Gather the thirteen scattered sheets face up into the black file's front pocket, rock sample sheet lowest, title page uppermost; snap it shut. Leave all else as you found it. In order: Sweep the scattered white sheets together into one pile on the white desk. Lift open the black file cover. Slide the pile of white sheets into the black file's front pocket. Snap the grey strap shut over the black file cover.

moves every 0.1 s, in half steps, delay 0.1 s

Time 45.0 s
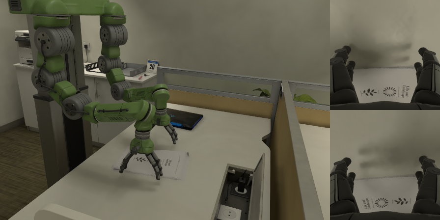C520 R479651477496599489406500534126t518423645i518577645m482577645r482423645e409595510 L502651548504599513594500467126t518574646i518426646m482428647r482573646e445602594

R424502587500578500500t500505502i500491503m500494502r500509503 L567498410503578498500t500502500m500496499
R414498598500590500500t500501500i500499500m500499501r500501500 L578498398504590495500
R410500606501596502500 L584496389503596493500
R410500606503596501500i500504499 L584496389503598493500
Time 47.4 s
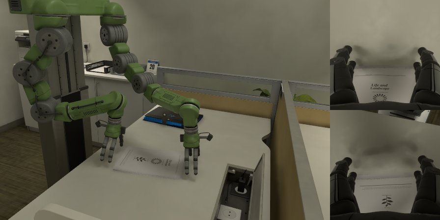C520 R441651522489599502518500598126t518424645i518576646m482575646r482425646e372600515 L538651501512599498481500402126t518576646i518424646m482425645r482576646e478579558

R483458504 L514456500
R493484505 Lr500501500
hold
hold
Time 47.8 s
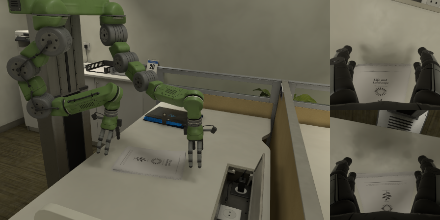C520 R439645522489599502518500598126t518424645i518576646m482576646r482424646e370597514 L540645501512599498481500402126t518576646i518424646m482425645r482577646e479577558

L498498501
Lr500499500
hold
L499498506500498500500t500495501i500504501m500501501r500494501
L499494516501494497500t500489501i500510501m500507501r500489501
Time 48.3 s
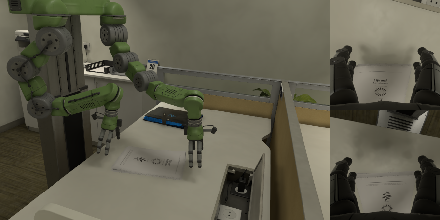C520 R439645522489599502518500598126t518424645i518576646m482576646r482424646e370597514 L540645500512599498481500402126t518576646i518424646m482425645r482575646e479577558

L501490533500488493500t500488500i500512501m500511501r500488500
L500492560498478489500t500490500i500512500m500512501r500489500
R498498501 L501496589498468487500t500493500i500511500m500512500r500489500
L501500621502456482500t500495500i500511500m500511500r500489500
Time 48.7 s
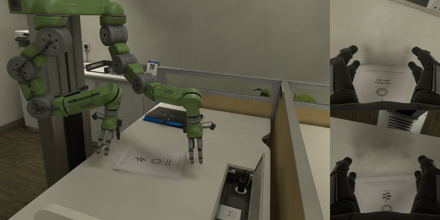C520 R439645522489599503518500598126t518424645i518576646m482576646r482424646e370597514 L540644509517598498493500400106t518561647i518439647m482437647r482560647e473586566

L503500641504448478500t500496500i500511500m500511500r500489500
L504502655505442475500t500495500i500511500m500511500r500489500
L504500657507440475500t500493500i500511500m500511500r500489500
L505502659512438475500t500492500i500504500m500511500r500496500
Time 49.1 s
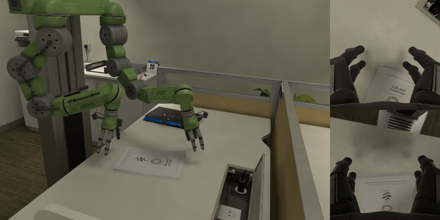C520 R439645522489599502518500598126t518424645i518576646m482576646r482424646e370597515 L542644538531595509529499404086t518555647i518453647m482451647r482547647e462597583

L507500658516438477500t500491500i500504500m500505500r500495500
L507502658517438479500t500491500i500504500m500504500
L507500655518440480500t500502500i500502500
L507502648519444482500t500495499i500514498m500516498r500486498
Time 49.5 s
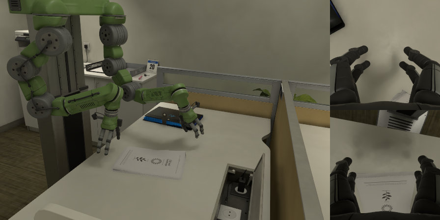C520 R439645522489599502518500598126t518424645i518576646m482576646r482424646e371597515 L543644570537587531566499425070t518544647i518458647m482459647r482541647e456602592

L507500634521448485500t500498500i500502500m500501500r500499500
L505500610519456489500t500496500i500499500r500503500
L505504584514466493500t500498500
L502526557511478495500
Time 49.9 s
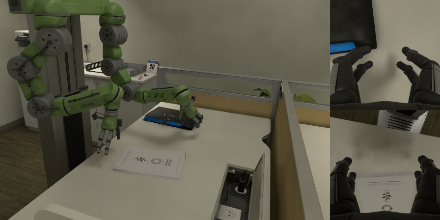C520 R439645522489599502518500598126t518424645i518576646m482576646r482424646e371597515 L545644595531579553587500450064t518542647i518462647m482462647r482538647e456602595

L501540536507486495500
L500532517t500499500
L499510506
hold
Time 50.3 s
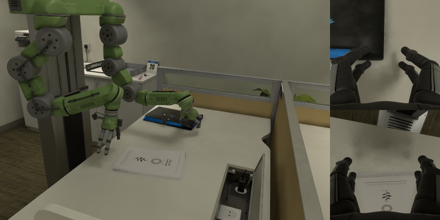C520 R439645522489599502518500598126t518424645i518576646m482576646r482424646e371597515 L545650602527577558591499458064t518540647i518461647m482460647r482540647e457603596

hold
hold
hold
Le503484498
L500498500
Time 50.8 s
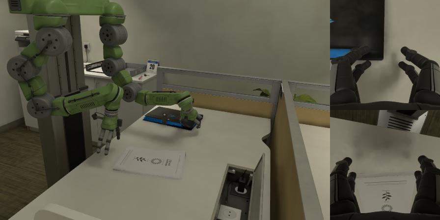C520 R439645522489599502518500598126t518424645i518576646m482576646r482424646e371597515 L545650602528577558591499458063t518540647i518461647m482460647r482540647e457603596

hold
hold
L498518501
L499534503
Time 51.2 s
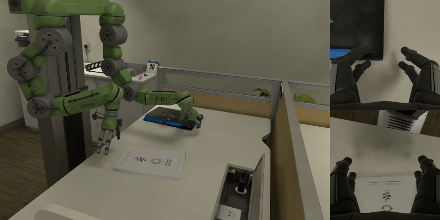C520 R439645522489599502518500598126t518424645i518576646m482576646r482424646e371597515 L545650602528577558591499458063t518540647i518461647m482460647r482540647e457603596

L499534503
L501520502500500500500
L502510506
L504502512
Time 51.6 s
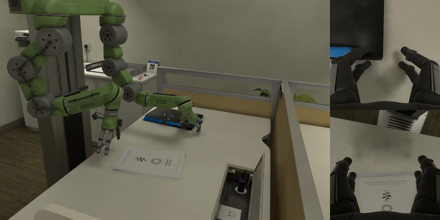C520 R439645522489599502518500598126t518424645i518576646m482576646r482424646e371597515 L546656602527576558591500458063t518540647i518461647m482460647r482540647e458603596

L503498515
L505498514
L502496511503500498500
L502492506509500496500
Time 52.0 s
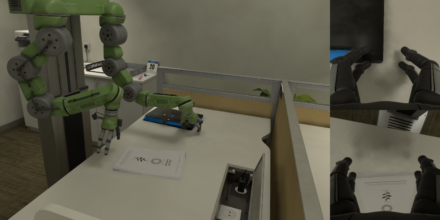C520 R439645522489599502518500598126t518424645i518576646m482576646r482424646e371597515 L547656605527576558591500458063t518540647i518461647m482460647r482540647e458603596

L498486501519500492500
L497482499525500487500
L497478499530500487500
L498472501531500486500
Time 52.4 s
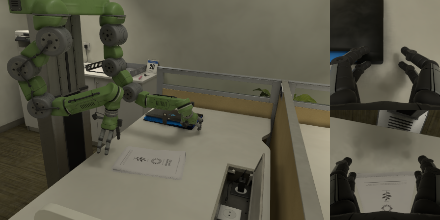C520 R439645522489599502518500598126t518424645i518576646m482576646r482424646e371597515 L547653605532566568591500458063t518540647i518461647m482460647r482540647e457604594

L499468503533500485500
L501468504531500486500
L501468504530500487500
L502466506527500486500
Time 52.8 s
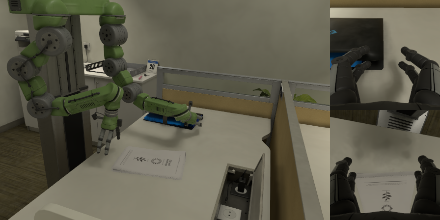C520 R439645522489599502518500598126t518424645i518576646m482576646r482424646e371597515 L547647606537546581591500458063t518540647i518461647m482460647r482540647e457604592

L502464511518500490500
L505462514509500496500
L504456519500500500500
L505446525495500503500
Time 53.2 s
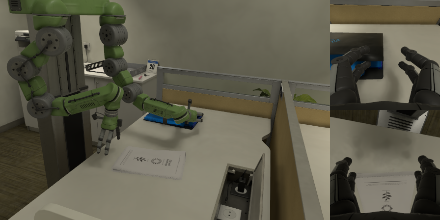C520 R439645522489599502518500598126t518424645i518576646m482576646r482424646e371597515 L548639608540535585591500458063t518540647i518461647m482460647r482540647e457604593

L511436536489500505500
L517426546483500507500
L525420558480500509500
L529418567476498511500
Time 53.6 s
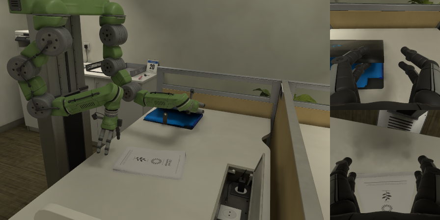C520 R439645522489599502518500598126t518424645i518576646m482576646r482424646e371597515 L551626616538544581591500458063t518540647i518461647m482460647r482540647e457601596

L533418577472498512500
L537420582469500514500
L541428591467500515500
L545436600467500515500
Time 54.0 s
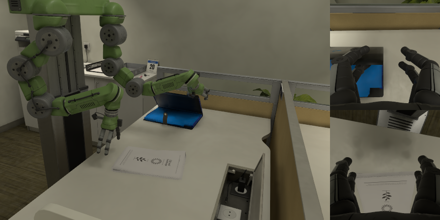C520 R439645522489599502518500598126t518424645i518576646m482576646r482424646e371597515 L558610632532563570591500458063t518540647i518461647m482460647r482540647e468594601

L546450609466500514500
L547462611467502513500
L545476605472502512500
L544488599476500511500
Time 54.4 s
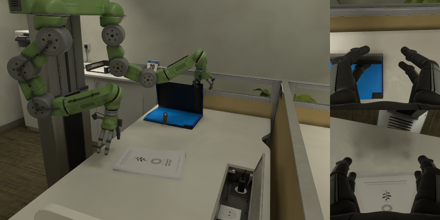C520 R439645522489599502518500598126t518424645i518576646m482576646r482424646e370597515 L568602653525581554591500458063t518540647i518461647m482460647r482540647e484581613

L540500589478500510500
L533508579478500508500
L524510563483500504500
R499500498t500502501i500498501m500498501r500502501 L520506550489500502500
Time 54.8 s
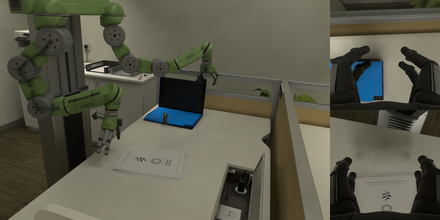C520 R439645522489599502518500598126t518424645i518576646m482576646r482424646e370597515 L576602671518590540591500458063t518540647i518461647m482460647r482540647e495569626

R504500492502496499500 L517502539
R514500481502488496500 L515494536498500501500
R531498467500472490500r500501500 L513480530
R546496451499456484500 L509462520502500499500
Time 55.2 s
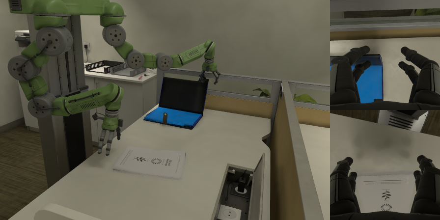C520 R441645520490599503513498599126t518426646i518574647m482574647r482425647e372597516 L580602679516592537591500458063t518540647i518461647m482460647r482540647e500563631

R567496435498438480500 L498446501508502494500
R579496421494424477500 L489438481514502493500t500497500i500503500m500503500r500497500
R589496414487412475500 L492456467520502494500t500495500i500505500m500505500r500495500
R594496414483406475500 L500484461527502494500t500495500i500505500m500505500r500495500
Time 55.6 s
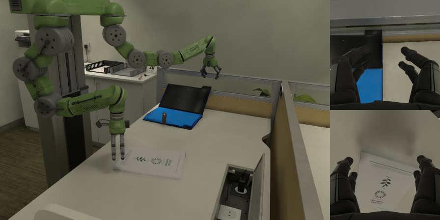C520 R456645506504600499467502594126t518426647i518574647m482574647r482426647e380598518 L580592679520588542591500457061t518538647i518462647m482461647r482539647e498563628

R599498418478400479500 L511508442544506489500t500495500i500505500m500505500r500495500
R601496421472398480500 L517516418560510485500t500495500i500505500m500505500r500495500
R603498424467396484500 L522520390581520481500t500499500i500501500m500501500r500499500
R605498427465396485500 L524520369595530476500t500493498i500510498m500511498r500490498
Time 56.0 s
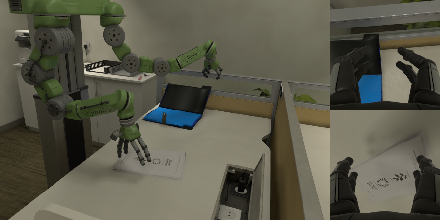C520 R477645489520598492416522549126t518426647i518574647m482574647r482426647e393600516 L583593667530568567588507454048t518532647i518468647m482467647r482533647e491579612

R607498434463396489500 L526522358599544475500t500498500i500502500m500503500r500498500
R611498438460396491500 L528522357597554479500t500495499i500507499m500507499r500493499
R614498443457396493500 L529524359592562483500t500502501i500498501m500497501r500502501
R615498448455398495500 L531524362583568487500m500497500
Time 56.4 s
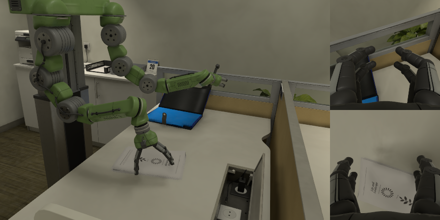C520 R499645476534593488408530474126t518426647i518574647m482574647r482426647e409599510 L590595639560509579574530440039t518528646i518473646m482473646r482527646e474597600

R617498451456400496500 L530526368571570495500
R612500455457404498500 L527522377560568500500i500498500
R599498461461418500500 L523516396548558503500
R578498468470434502500 L518514420538544506500
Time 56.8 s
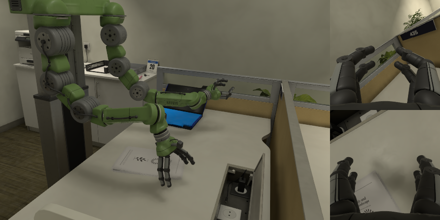C520 R523645465543589487448513416126t518426647i518574647m482574647r482426647e426594502 L597599613588476540546558433044t518530647i518470647m482470646r482530647e465604600

R554498480478454500500 L511508446525530505500
R531498488487472499500 L506504467515518504500
R514498495493488500500 L501500484507510503500
R504498499497496499500
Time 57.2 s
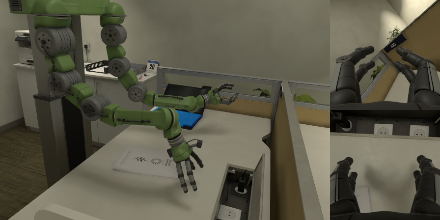C520 R533645461545588488474500403126t518426647i518574647m482574647r482426647e433590499 L600600601595475520532570436044t518530647i518470647m482470646r482530647e464605601

hold
hold
hold
B494501501
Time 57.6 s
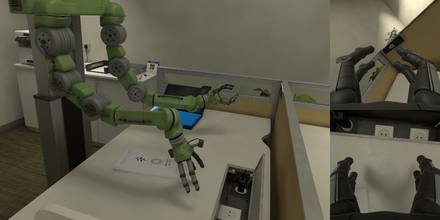C520 R534645461546588488475500403126t518426647i518574647m482574647r482426647e434590499 L600600601595475519531570436044t518530647i518470647m482470646r482530647e464605601

B484503503
B471506504
B460509506
R490490507 B449511508
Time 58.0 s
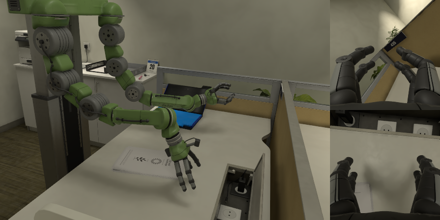C520 R527646468545588489476500403126t518426647i518574647m482574647r482426647e426591505 L592601609595475520532571437044t518530647i518470647m482470646r482530647e455605608

B441512509
B436513510
B433513510
B433513511
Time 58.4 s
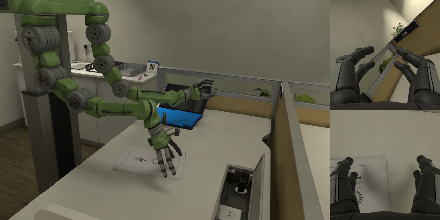C520 R508645488546588490479500402126t518426647i518574647m482574647r482426647e407590522 L569600631594475522534570437044t518530647i518470647m482470646r482530647e433605625

B433513510
B436513510
B442512509
B450510508
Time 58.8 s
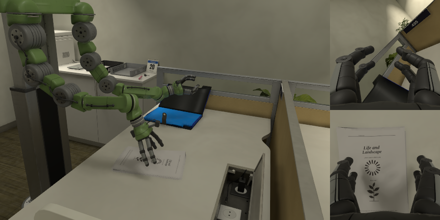C520 R489645507546588491481500402126t518426647i518574647m482574647r482426647e387590537 L545600651594475525535570438044t518530647i518470647m482470646r482530647e410605642

B460508506
B471506505
B483504503
hold
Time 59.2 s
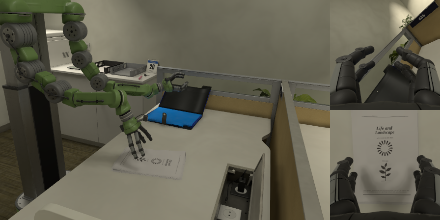C520 R479644516547588491483500402126t518426647i518574647m482574647r482426647e377590545 L533600661593475526536570439044t518530647i518470647m482470646r482530647e399605650

hold
hold
hold
hold
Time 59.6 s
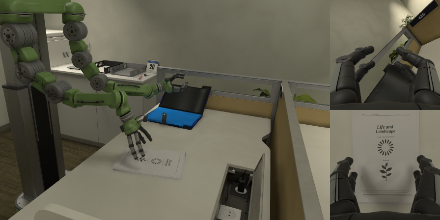C520 R480646516546588492483500402126t518426647i518574647m482574647r482426647e377590545 L534601661593475526536571439044t518530647i518470647m482470646r482530647e399605650

hold
hold
hold
hold
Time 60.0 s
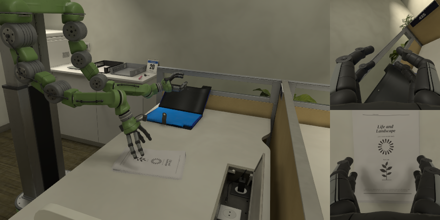C520 R479645516547588492483500402126t518426647i518574647m482574647r482426647e376590545 L533600661593475526536570439044t518530647i518470647m482470646r482530647e399605650

hold
R495518496 L494500492504504502500
R491538494 L488502482511510505500
R491552494 L478506464520518508500
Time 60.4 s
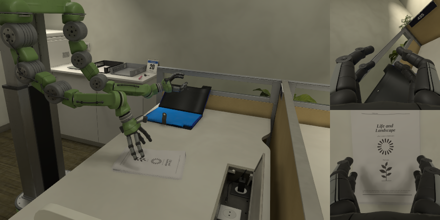C520 R479649515546588492483500402126t518426647i518574647m482574647r482426647e376591545 L533601659594476523533573440044t518530647i518470647m482470646r482530647e397605650

R495548496 L470512446528524512500
R497536499 L460518428530528516500
R498522501 L453522414530532518500
R498510501e503512501 L445524409528530522500
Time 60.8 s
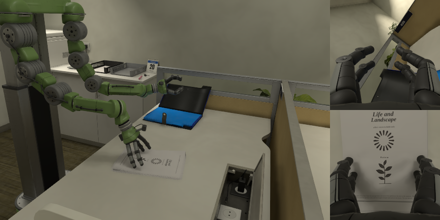C520 R478657515546588492483500402126t518426647i518574647m482574647r482426647e376593545 L526605645599484500514586451044t518530647i518470647m482470646r482530647e387609651

R497504502 L443524413527526525500
R496502505 L447518427525520522500
R494502509 L456516443520514518500
R494502512 L461512454516508516500
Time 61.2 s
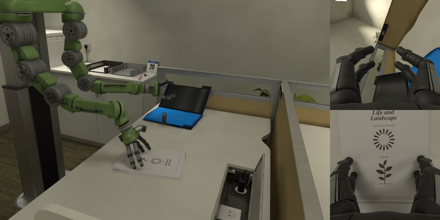C520 R478657516547588492483500402126t518426647i518574647m482575647r482426647e376594545 L516610631599500485495594466044t518530647i518470647m482470646r482530647e377605651

R490502521500502500500m500499500 L458514456516508516500
R487502533 L451516461519504516500
R482502544500504500500 L445518465519502516500
R475502566500506500500 L430522473522498519500
